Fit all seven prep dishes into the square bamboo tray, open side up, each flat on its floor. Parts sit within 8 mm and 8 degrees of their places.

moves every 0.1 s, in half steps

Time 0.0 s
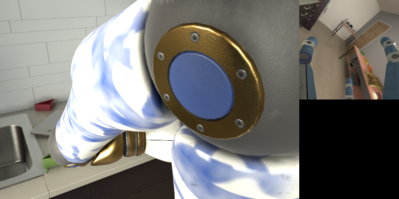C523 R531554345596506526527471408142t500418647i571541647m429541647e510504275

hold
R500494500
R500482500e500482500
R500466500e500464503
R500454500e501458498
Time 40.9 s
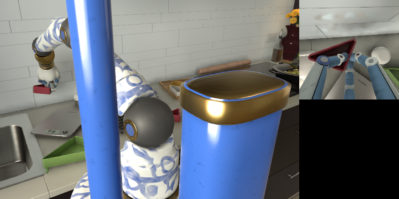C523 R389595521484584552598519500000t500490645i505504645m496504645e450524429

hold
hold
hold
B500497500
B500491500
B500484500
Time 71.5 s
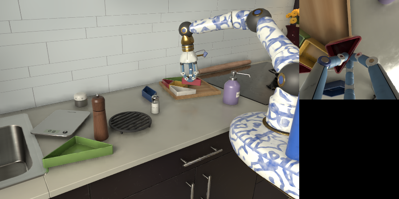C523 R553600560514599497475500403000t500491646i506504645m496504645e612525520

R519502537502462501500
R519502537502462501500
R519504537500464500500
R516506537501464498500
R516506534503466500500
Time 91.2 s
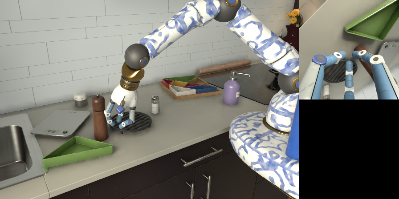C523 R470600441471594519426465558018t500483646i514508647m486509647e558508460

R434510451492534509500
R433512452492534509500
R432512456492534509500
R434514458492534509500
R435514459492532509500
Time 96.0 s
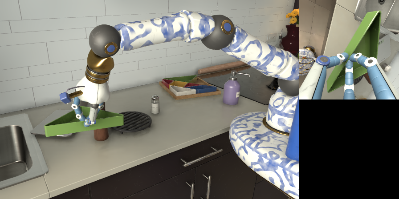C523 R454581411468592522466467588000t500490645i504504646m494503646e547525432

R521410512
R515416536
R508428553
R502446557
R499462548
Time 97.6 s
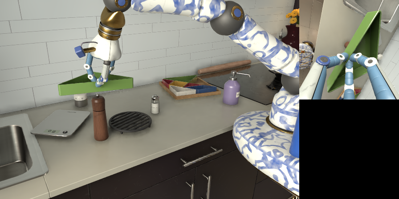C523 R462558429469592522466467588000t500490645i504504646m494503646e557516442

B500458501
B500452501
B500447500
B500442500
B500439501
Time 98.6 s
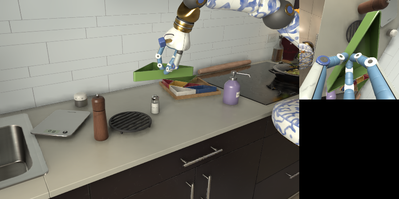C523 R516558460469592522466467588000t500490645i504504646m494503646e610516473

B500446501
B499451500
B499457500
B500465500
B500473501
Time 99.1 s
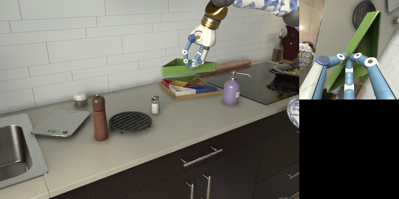C523 R538557473468592522466467588000t500490645i504504646m494503646e632516486

B500482501
B500490500
hold
hold
hold
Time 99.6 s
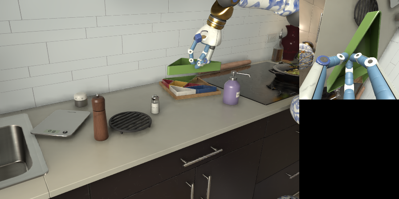C523 R542558476468592522466467588000t500490645i504504646m494503646e637516489

hold
hold
R504500508500498500500
R506502518500494500500
R513506534500488500500
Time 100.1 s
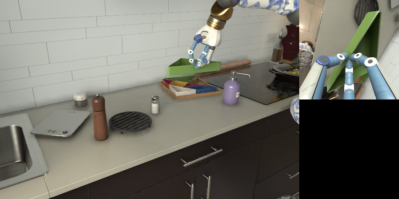C523 R542558477468592521464467587000t500490645i504504646m494503646e638514491

R519512552502482501500
R526514571502476501500
R530518582500472500500
R531520591500470500500
R531522594500470500500
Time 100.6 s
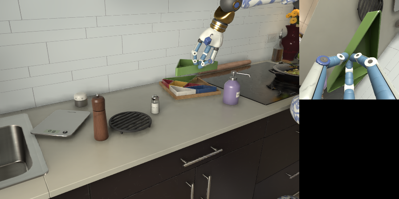C523 R549564497464592514445467576000t500490645i504504646m494503646e650502509

R532522592500470500500
R531522594500468500500
R531522597500468500500
R531522594500470500500e535504568
R531524594500470500500
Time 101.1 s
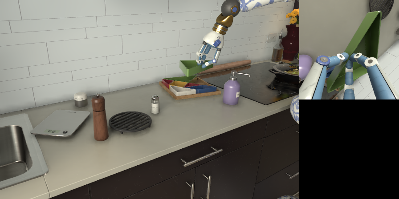C523 R558571522461592503425467557000t500490645i504504646m494503646e662499526

R531524594500468500500
R531524594502468501500
R531526594502468501500
R531524594500470500500
R531524594500470500500
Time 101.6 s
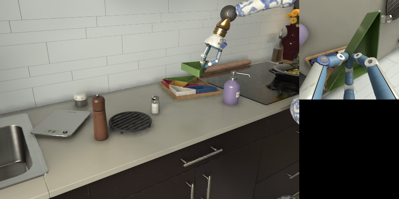C523 R566578547462592491411467532000t500490645i504504646m494503646e669505545

R531526594502468501500
R530528592502468501500
R529528590502470501500
R531528591503470500500
R531530591503470500500
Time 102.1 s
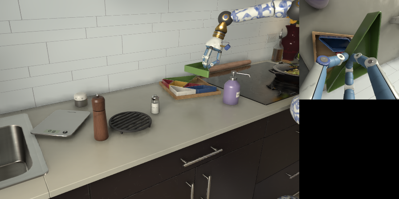C523 R575586572467592481406467505000t500490645i504504646m494503646e673518560

R530532592500470500500
R529532590500468500500
R526532581502470501500
R523532569503476500500
R518528554503480500500
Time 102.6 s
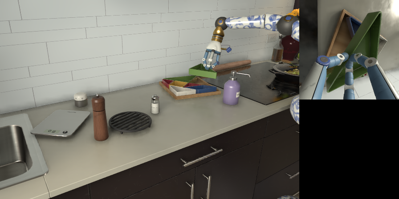C523 R583595595473592472408467479000t500490645i504504646m494503646e667536567

R510520532502486501500
R504514517502492501500
R501506506
hold
hold
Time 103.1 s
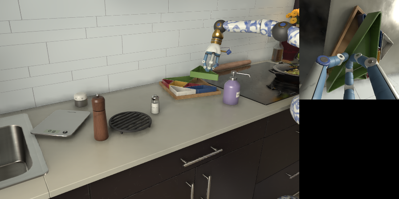C523 R584599600475592471410467472000t500490645i504504646m494503646e664542568

hold
hold
hold
R500496500
hold
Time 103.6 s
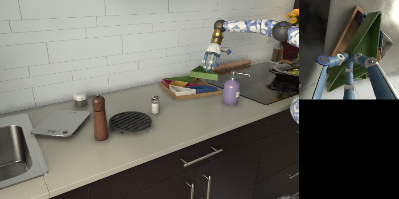C523 R584598600475592471410467472000t500490645i504504646m494503646e664542567

hold
hold
R502508501500496500500
R503520500501494498500
R501530498501496498500
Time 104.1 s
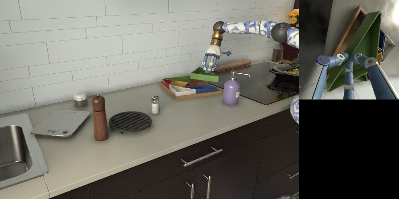C523 R585602600477593471410468469000t500490645i504504646m494503646e663544567

R500534500503496500500
R502528501
R500520500
R494516498
R487516494
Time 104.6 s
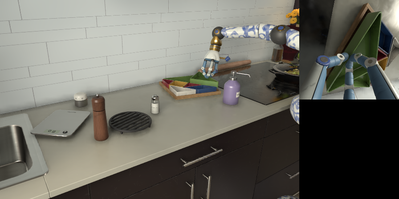C523 R584608600477593471411468468000t500490645i504504646m494503646e662546568

R490514497
R497512500
R500514500
R500514500
R504512501
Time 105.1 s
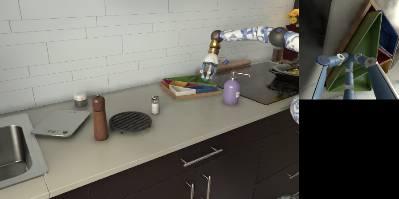C523 R583613599477593471411468468000t500490645i504504646m494503646e661549568

R509510502
R506508502
R503504500
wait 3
R500502500t500513493i484489488m517490488
Rt500500501i499500500m501500500
Rt500499500i501500500m499500500
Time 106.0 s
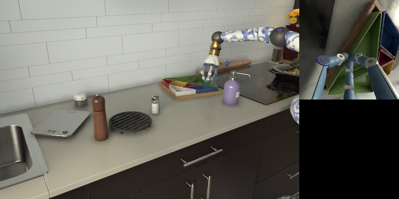C523 R584615599477593471411468468000t500490645i505505646m494504646e663549569

Rt500498500i501500500m499500500
Rt500498499i501500499m499500499
Rt500497499i502500499m498500499
Rt500494500i507502499m494503499
Rt500493501i508502500m494503500
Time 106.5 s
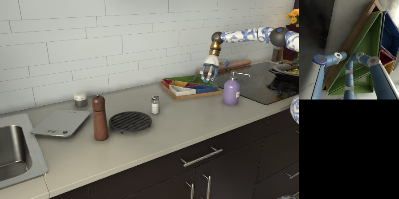C523 R584615599477593471411468468011t500484645i509507646m489506645e663549569

Rt500496501m495503501
Rt500498502i504501501
R500496500t500501501
R500488500
R500476500e502498501
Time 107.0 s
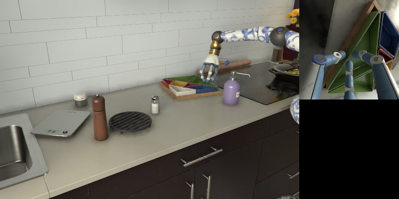C523 R584613599477593471411468468018t500482647i514509646m486508646e663549569

R501462498
R509448492
R521436481
R530428476
R533426476
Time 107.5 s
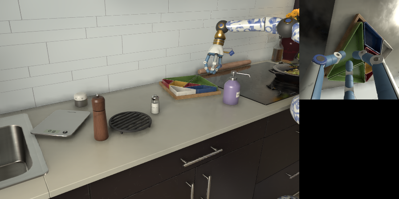C523 R589597596477593472411468468018t500483647i514509646m486508646e670538569

R530424473
R530426473
R529434477
R524446481
R517460486
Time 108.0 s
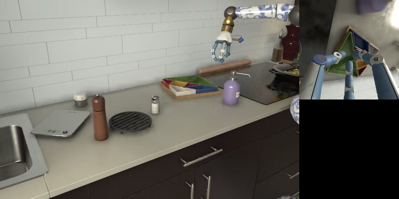C523 R596580589477593472411468468018t500483647i514509646m486508646e680523567

R511474491
R505486494
hold
hold
hold
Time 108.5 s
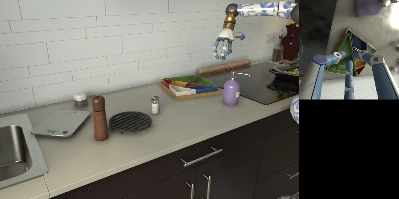C523 R597578588477593471411468468018t500483647i514509646m486508646e682521566

hold
hold
hold
hold
hold
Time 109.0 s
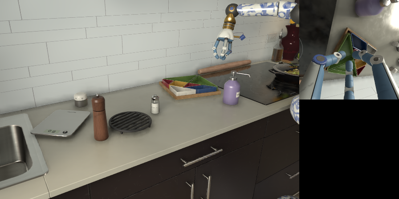C523 R597578588477593471411468468018t500483647i514509646m486508646e681521566

hold
hold
hold
hold
hold
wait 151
done
